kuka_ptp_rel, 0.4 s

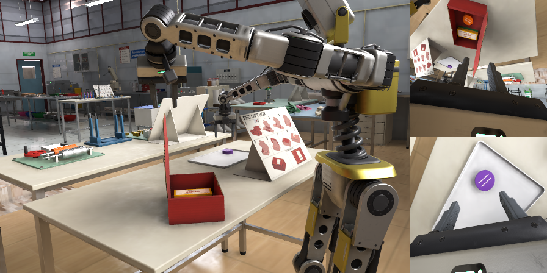R joints 80 88 -105 62 -93 62 -114, 300 -720 118, 0 -26 -97, -100 -2 1, 80. L joints 97 34 -78 49 -62 95 -70, 579 202 371, 0 -58 -82, 100 -1 0, 37. Torso joints 480. Base. Camera 551 1050 432, -8 -98 -18, -100 9 -3

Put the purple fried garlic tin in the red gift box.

R: PTP_REL {A1 -4.89, A2 -3.33, A3 -2.40, A4 -10.30, A5 8.13, A6 -5.17, A7 -3.83}
L: PTP_REL {A1 -0.01, A2 0.03, A3 0.00, A4 0.05, A5 0.00, A6 -0.01, A7 0.01}
